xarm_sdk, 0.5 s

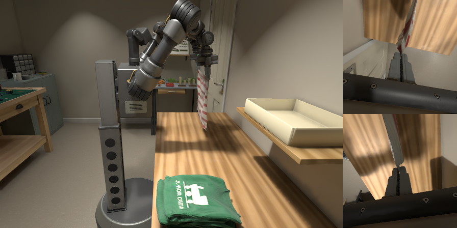R 455 -165 399, 14 -3 -99, 97 -21 14, 3. L 544 246 400, 14 -3 -99, -97 21 -14, 3. Base. Camera 23 -1178 566, 20 92 -34, 98 -21 2
right.set_servo_cartesian([455.0, -164.9, 398.7, 172.1, -0.1, 77.9])
right.set_gripper_position(21)
left.set_servo_cartesian([544.3, 245.7, 399.6, -171.9, 0.0, -102.1])
left.set_gripper_position(19)
base.move(0.0, 0.0, 0.0)

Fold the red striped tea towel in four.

right.set_servo_cartesian([469.5, -118.1, 398.2, 172.0, 0.1, 83.5])
right.set_gripper_position(30)
left.set_servo_cartesian([516.9, 299.7, 399.6, -172.1, -0.1, -96.2])
left.set_gripper_position(0)
base.move(0.0, 0.0, -4.9)
